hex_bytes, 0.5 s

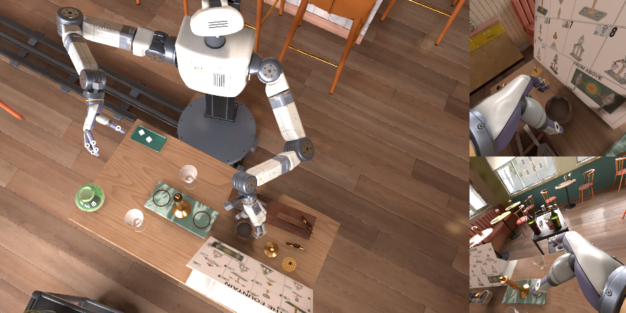R -376 1326 564, 62 53 -57, -67 0 -74, 96, tips 15 -12 123, 21 106 124, 4 106 125, -13 107 122, -28 104 102. L 122 1573 322, -21 96 -20, -73 -2 69, 88, tips 15 5 125, 23 -98 125, 6 -98 126, -10 -40 66, -22 -39 60. Base. Camera 2407, 4 93 36, 100 -5 0

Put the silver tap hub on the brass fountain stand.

80080080080080080000080080080080080080080080080080080080080080080083582884F8237AB828163800800800800800800800800800800800800800800800800800800
